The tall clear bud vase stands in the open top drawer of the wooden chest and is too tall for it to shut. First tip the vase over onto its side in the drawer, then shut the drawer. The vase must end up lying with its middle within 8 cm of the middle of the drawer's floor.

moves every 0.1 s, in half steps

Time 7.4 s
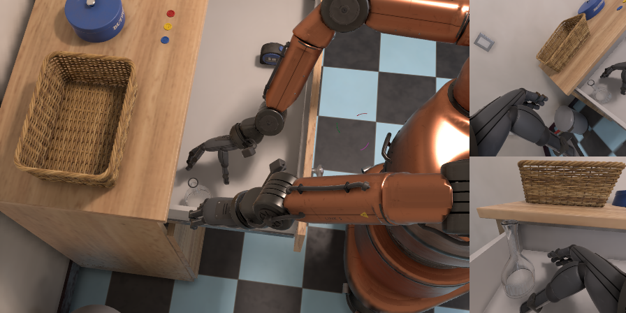C568 R468825367473571435408500539081t513490603i518589604m503590605r489590602e544739425 L483760323501600500599499486081t513510603i518411604m503411605r489410602e568671302

R478528444
R481526451
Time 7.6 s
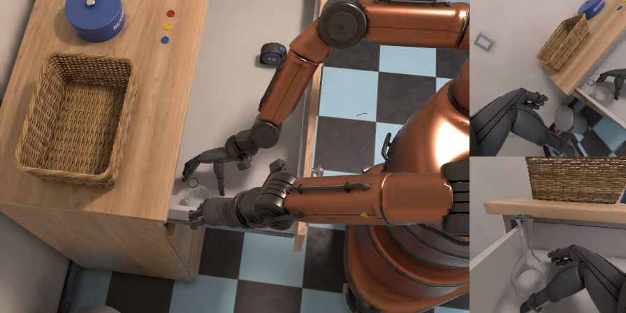C568 R466828361473571435408500539081t513490603i518589604m503590605r489590602e543743418 L483760323501600500599499486081t513510603i518411604m503411605r489410602e568671302

R485520463
R487514473
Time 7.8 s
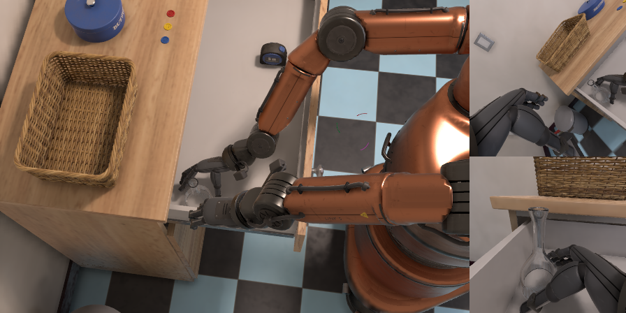C568 R464831356473571435408500539081t513490603i518589604m503590605r489590602e542747413 L483760323501600500599499486081t513510603i518411604m503411605r489410602e568671302

R493506486
hold
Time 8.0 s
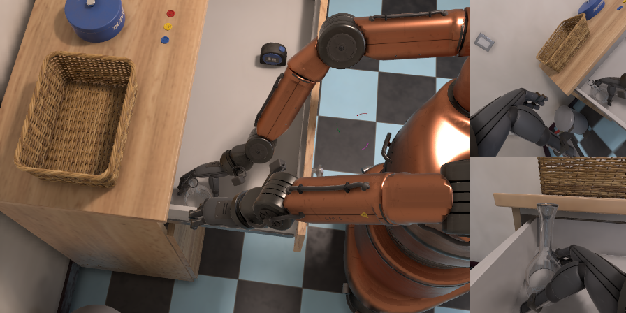C568 R463832354473571435408500539081t513490603i518589604m503590605r489590602e542748411 L483760323501600500599499486081t513510603i518411604m503411605r489410602e568671302

hold
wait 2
Rt500505501i500495501m500494500r500494500
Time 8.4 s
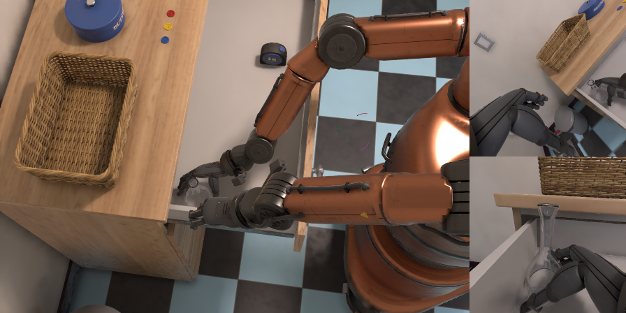C568 R463831354473571435408500539081t513490603i518589604m503590605r489590602e542748411 L483760323501600500599499486081t513510603i518411604m503411605r489410602e568671302

Rt500512501i500488501m500488500r500488500
Rt500513501i500487501m500488500r500488500
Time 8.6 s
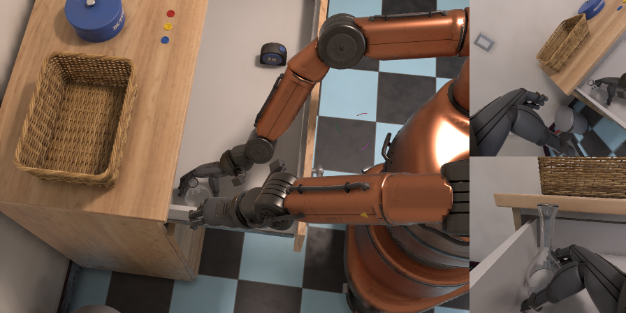C568 R463831355473571435408500539076t513495604i518583606m503584605r490584602e542748411 L483760323501600500599499486081t513510603i518411604m503411605r489410602e568671302

Rt500512500i500489500m500488500r500489500
Rt500511500i500502500m500488500r500489500
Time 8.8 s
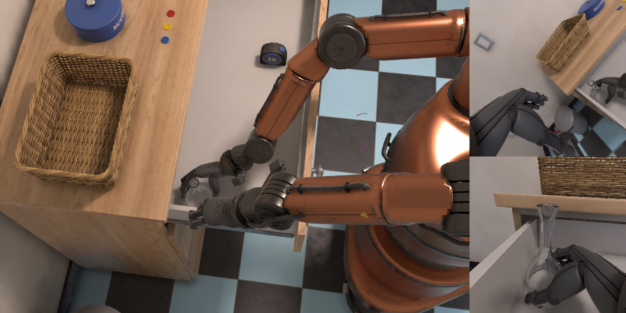C568 R463831355472571435408500539062t513502605i518576606m503577605r490576602e542748411 L483760323501600500599499486081t513510603i518411604m503411605r489410602e568671302

Rt500507500i500498500m500499500r500497500
Rt501521499i500490500m500498499r500498500
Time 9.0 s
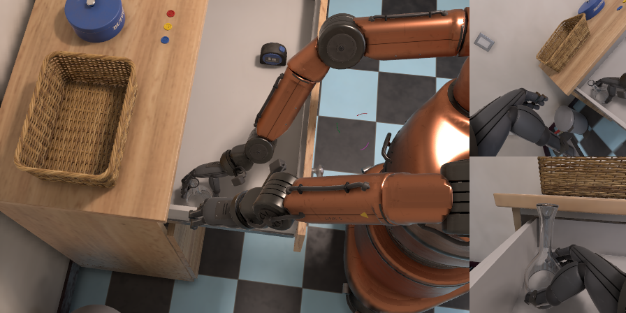C568 R463831355472571435408500539061t513502604i518577606m503575606r489574602e542748411 L483760323501600500599499486081t513510603i518411604m503411605r489410602e568671302

Rt501534496i499482499m500494499r500497500
R502498504t501533495m500491499
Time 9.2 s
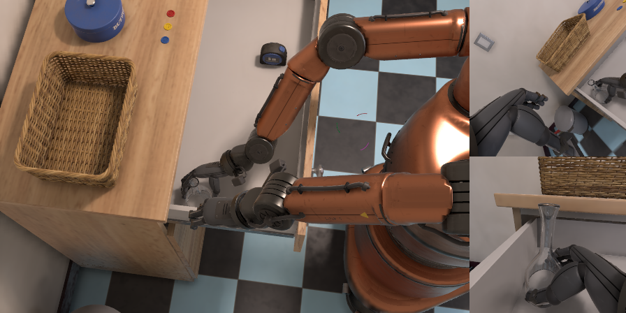C568 R463831354473571435408500539059t514504605i518575606m503576605r489575602e542748411 L483760323501600500599499486081t513510603i518411604m503411605r489410602e568671302

R503488521507496501500t500534493i499481498m500488498r501495500
R506476537515490504500m501488499
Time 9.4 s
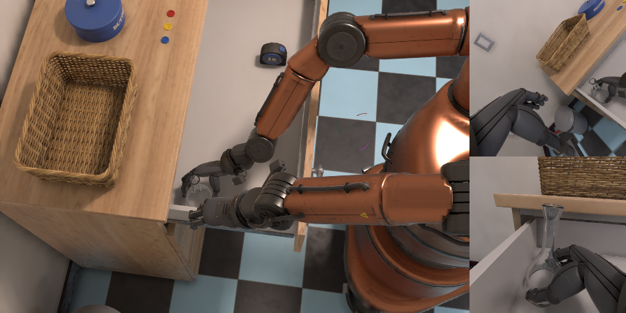C568 R463831356473572436407499538058t514505605i518575605m503576605r489575602e542746412 L483760322501600500599499486081t513510603i518411604m503411605r489410602e568671302

R508474545521484508500
R509478547527480509500
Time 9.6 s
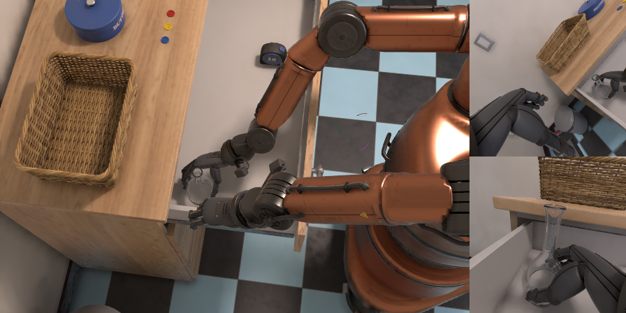C568 R464828361474576440406493532058t513505605i518574605m503576605r489575602e542742416 L483760323501600500599499486081t513510603i518411604m503411605r489410602e568671302

R509484542529478510500
R507488539529478510500
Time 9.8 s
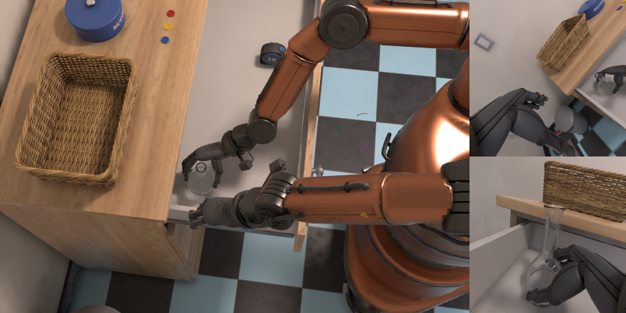C568 R465826366476581447404487523058t513505605i518574605m503576605r489575602e543738418 L483760323501600500599499486081t513510603i518411604m503411605r489410602e568671302

R507492539529478510500
R508492540529478510500
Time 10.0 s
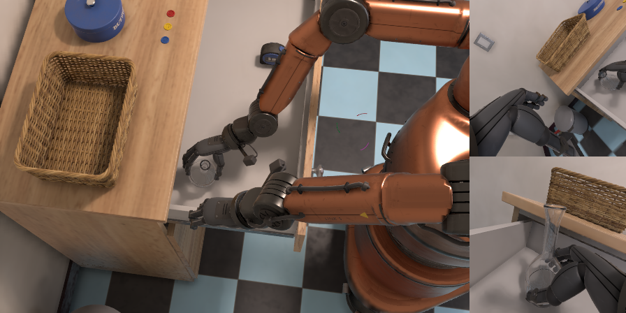C568 R466826371477586454403481513058t513505605i518574605m503576605r489575602e543735419 L483760323501600500599499486081t513510603i518411604m503411605r489410602e568671302

R508492540528478509500
R508494540528478509500
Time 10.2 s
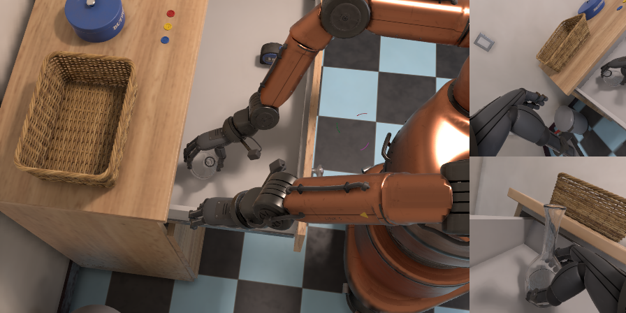C568 R467825375477590462403476503058t513505605i518574605m503576605r489575602e543733421 L483760323501600500599499486081t513510603i518411604m503411605r489410602e568671302

R509494542529478510500
R512496543529478510500
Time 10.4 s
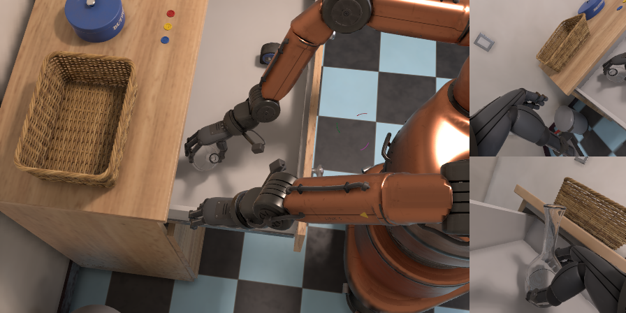C568 R468825380477592470404473492058t513505605i518574605m503576605r489575602e544731423 L483760323501600500599499486081t513510603i518411604m503411605r489410602e568671302

R510494544529478510500
R510496544529478510500
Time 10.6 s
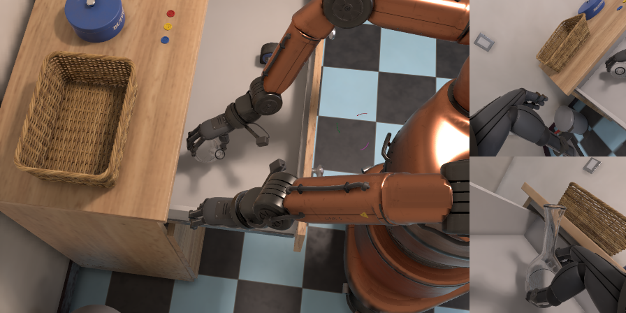C568 R469825385475594478406471481058t513505605i518574605m503576605r489575602e544729424 L483760323501600500599499486081t513510603i518411604m503411605r489410602e568671302

R510496544529478510500
R510498544529480510500
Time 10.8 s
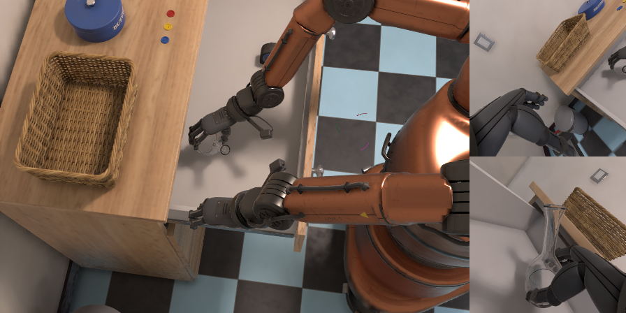C568 R469825390473595486410470469058t513505605i518574605m503576605r489575602e545727426 L483760323501600500599499486081t513510603i518411604m503411605r489410602e568671302

R511500546528480509500
R512500543528478509500
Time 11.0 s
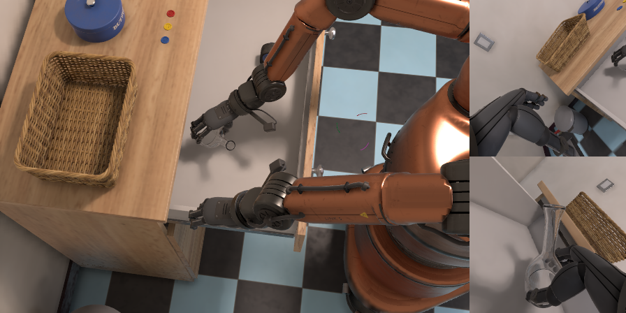C568 R470825394471595493412470462058t513505605i518574605m503576605r489575602e545725427 L483760323501600500599499486081t513510603i518411604m503411605r489410602e568671302

R512502543529478510500
R510502544529478510500
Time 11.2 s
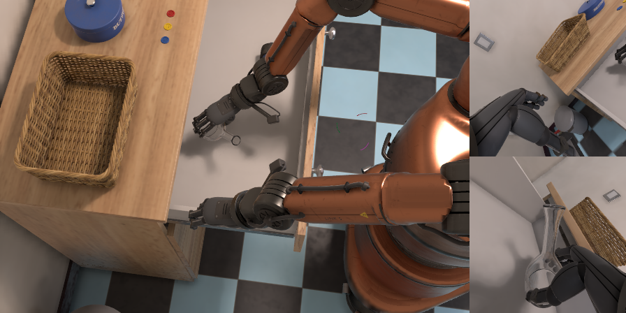C568 R472825401466594502419472449058t513505605i518574605m503576605r489575602e546724428 L483760323501600500599499486081t513510603i518411604m503411605r489410602e568671302

R510502544529478510500
R512502543529478510500
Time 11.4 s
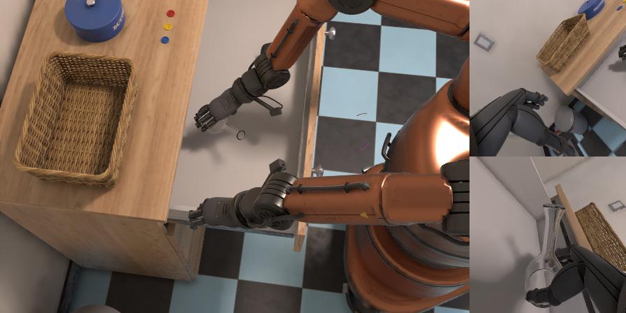C568 R472825405463593508423474442058t513505605i518574605m503576605r489575602e546724429 L483760323501600500599499486081t513510603i518411604m503411605r489410602e568671302

R512504539529480510500
R509504538529480510500
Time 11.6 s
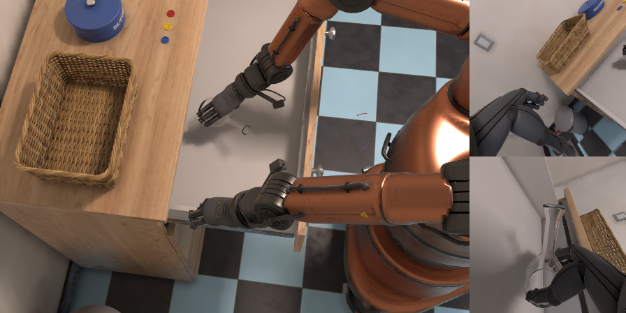C568 R473826409459590514429478433058t513505605i518574605m503576605r489575602e547723429 L483760323501600500599499486081t513510603i518411604m503411605r489410602e568671302

R509506538529478510500
R509508538528478509500
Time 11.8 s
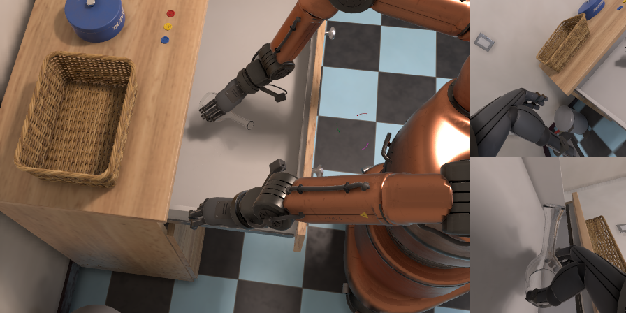C568 R474826415452585522437485424058t513505605i518574605m503576605r489575602e547723429 L483760323501600500599499486081t513510603i518411604m503411605r489410602e568671302

R510512535528478509500t499534494
R508512531529478510500
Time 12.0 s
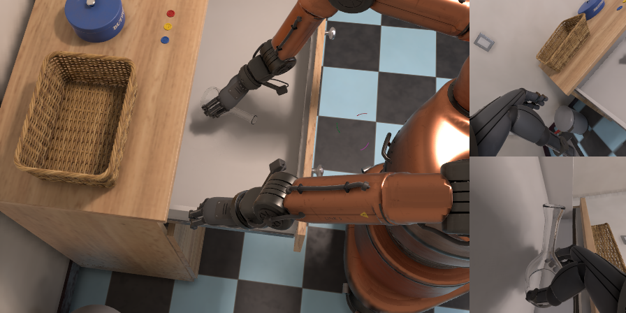C568 R475828419448581527444491417058t513505605i518574605m503576605r489575602e546723429 L483760323501600500599499486081t513510603i518411604m503411605r489410602e568671302

R509514529529480510500
R508514527529480510500
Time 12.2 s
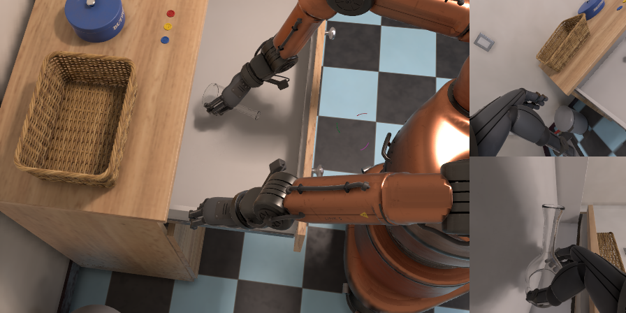C568 R476829422442575531451499413058t512505605i518574605m503576605r489575602e546725428 L483760323501600500599499486081t513510603i518411604m503411605r489410602e568671302

R507514523527480509500
R507512519523482507500
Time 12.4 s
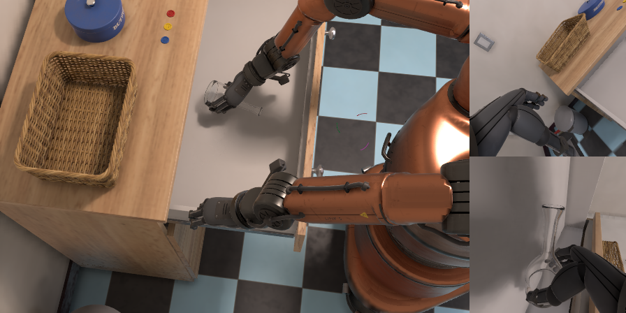C568 R476831425437570534458506409058t512505605i518574605m503576605r489575602e545726427 L483760323501600500599499486081t513510603i518411604m503411605r489410602e568671302

R506508513519488507500
R502504510513492505500
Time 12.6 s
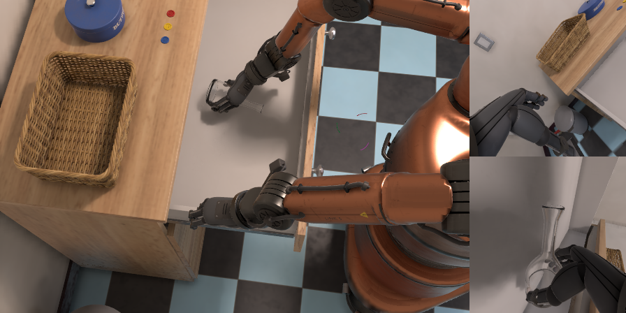C568 R477832427433566535463512408058t512505605i518574605m503576605r489575602e545727426 L483760323501600500599499486081t513510603i518411604m503411605r489410602e568671302

R502502504
hold
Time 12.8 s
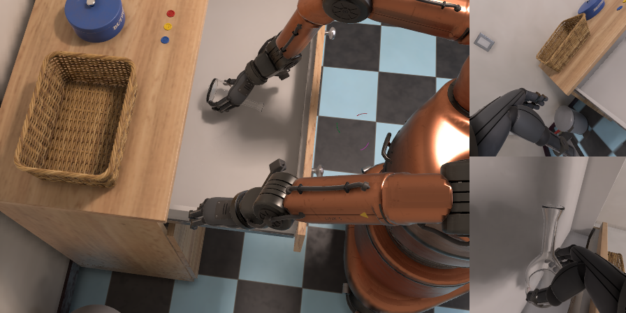C568 R477832427432564536465514408058t512505605i518574605m503576605r489575602e545727426 L483760323501600500599499486081t513510603i518411604m503411605r489410602e568671302

R502498499500500500500
hold
R500498500t501526496i499486499m500491499r501496500
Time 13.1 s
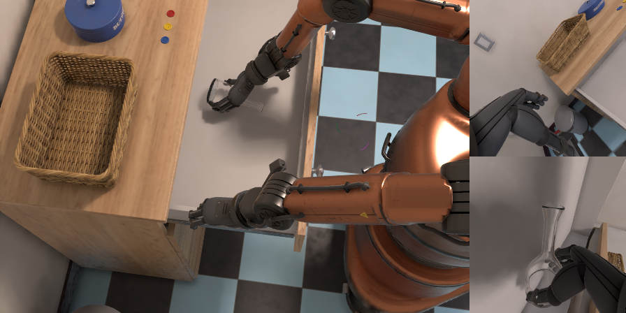C568 R477832427432564536465514408058t512505605i518574605m503576605r489575602e545727426 L483760323501600500599499486081t513510603i518411604m503411605r489410602e568671302

Rt500509500i500495500m500497500r500499500
Rt500499500i500501500m500501500r500501500
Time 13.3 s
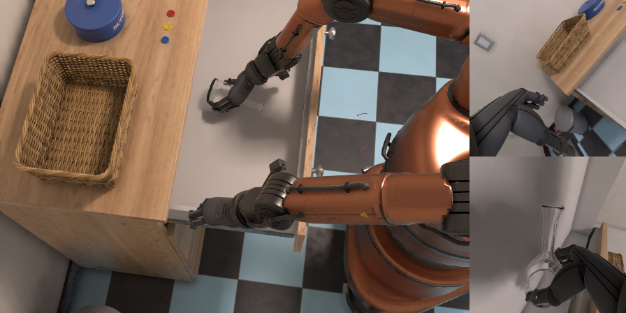C568 R477832428432564536465514408059t513503605i518574605m503576605r489575602e545727426 L483760323501600500599499486081t513510603i518411604m503411605r489410602e568671302

Rt499497500i500503500m500503500r500504500
Rt499496500i500505500m500505500r500505500
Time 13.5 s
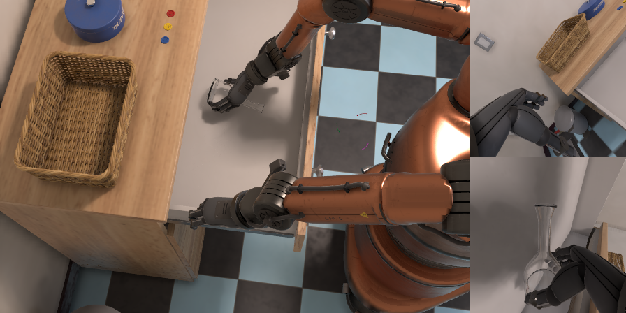C568 R477832427432564536465514408064t512501605i518577605m503578605r489577602e545727426 L483760323501600500599499486081t513510603i518411604m503411605r489410602e568671302

Rt500486498i499514498m500513500r500513500
Ri499512499m500511500
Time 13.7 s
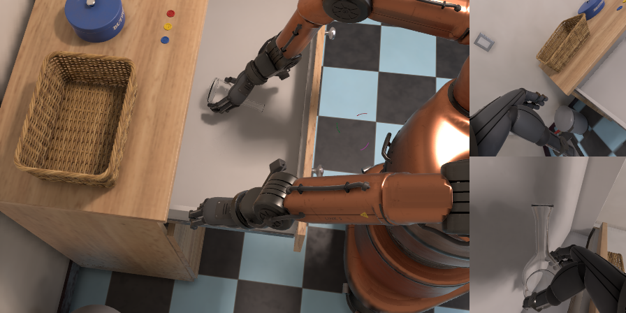C568 R477832427432564536465514408073t512497604i518582605m503583605r489582603e545727426 L483760323501600500599499486081t513510603i518411604m503411605r489410602e568671302

Rt500492499r500508500
Rt500498500
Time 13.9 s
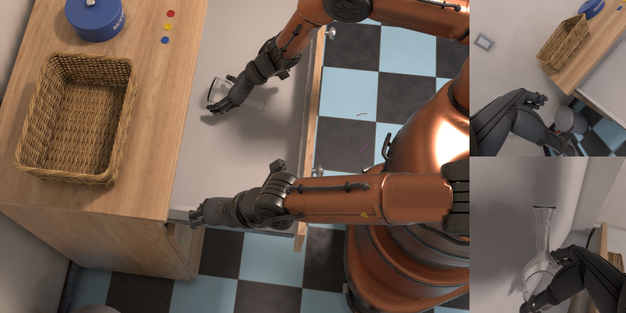C568 R477832427432564536465514408081t512489603i518590604m503589605r489589602e545727426 L483760323501600500599499486081t513510603i518411604m503411605r489410602e568671302

hold
hold
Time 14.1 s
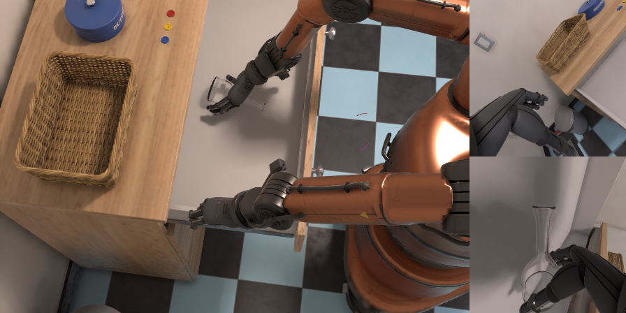C568 R477832427432564536465514408081t512489603i517589604m503590605r489590603e545727426 L483760323501600500599499486081t513510603i518411604m503411605r489410602e568671302

hold
R502496499
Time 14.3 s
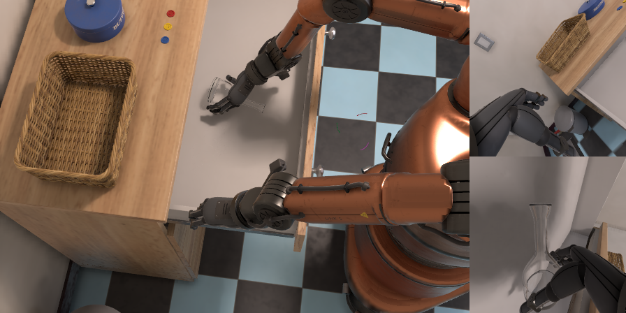C568 R477832427432564536465514408081t512489603i517589604m503590605r489590603e545727426 L483760323501600500599499486081t513510603i518411604m503411605r489410602e568671302

R509474496
R518446496
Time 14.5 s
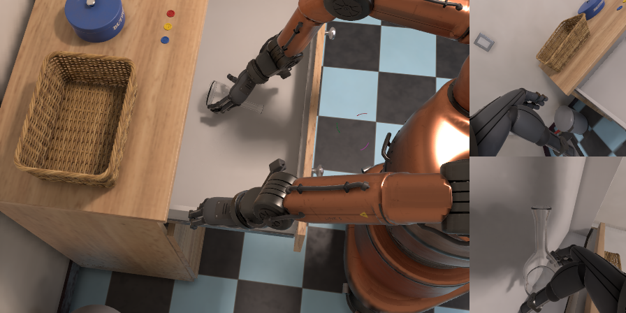C568 R477830427432564536465514408081t512489603i517589604m503590605r489590603e545725426 L483760323501600500599499486081t513510603i518411604m503411605r489410602e568671302

R533422495
R547412496
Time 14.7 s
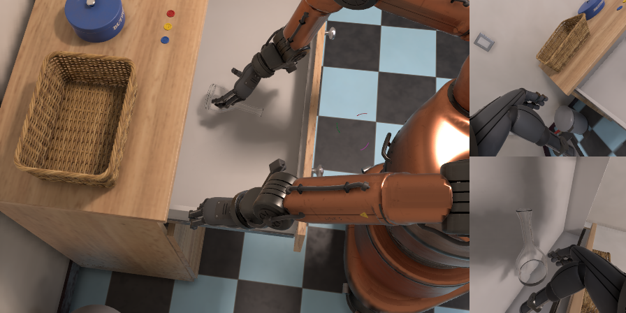C568 R482819426432564536464514408081t512489603i517589604m503590605r489590603e547716425 L483760323501600500599499486081t513510603i518411604m503411605r489410602e568671302

R561414498500498500500
R572420501498498501500
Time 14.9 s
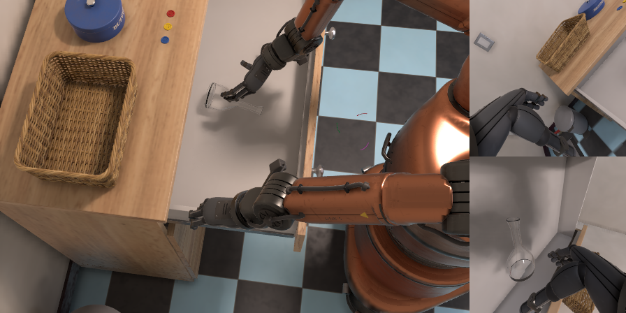C568 R489810426432564535465514407081t512489603i517589604m503590605r489590603e551706426 L483760323501600500599499486081t513510603i518411604m503411605r489410602e568671302

R580430504498498501500
R587440505498496501500
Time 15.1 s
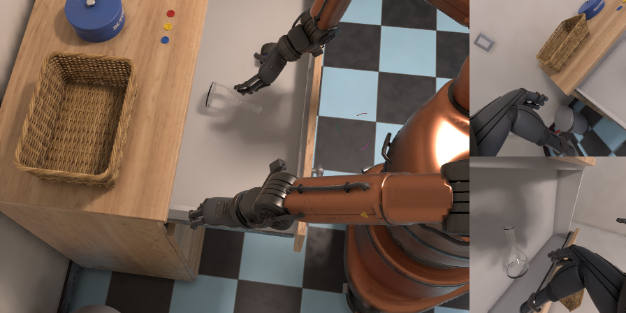C568 R498803427431564534466513407081t512489603i517589604m503590605r489590603e556697428 L483760323501600500599499486081t513510603i518411604m503411605r489410602e568671302

R592448507498494501500
R598456511496494502500
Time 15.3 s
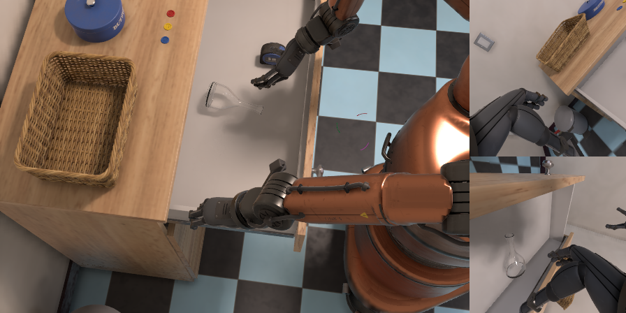C568 R506799427430564533467512406081t512489603i517589604m503590605r489590603e562690430 L483760323501600500599499486081t513510603i518411604m503411605r489410602e568671302

R601466512496494502500
R603476511496492502500e542470529
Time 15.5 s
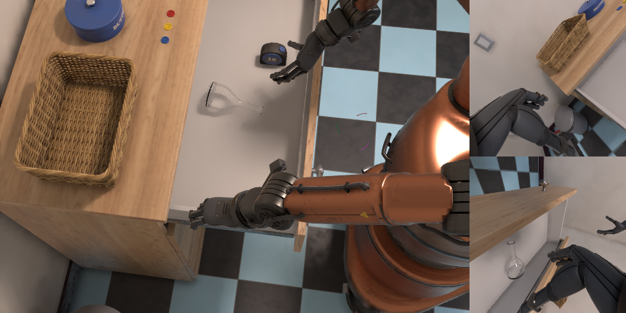C568 R519794429429564529470510405081t512489603i517589604m503590605r489590603e568686434 L483760323501600500599499486081t513510603i518411604m503411605r489410602e568671302

R604486510495492503500
R604494510495490503500
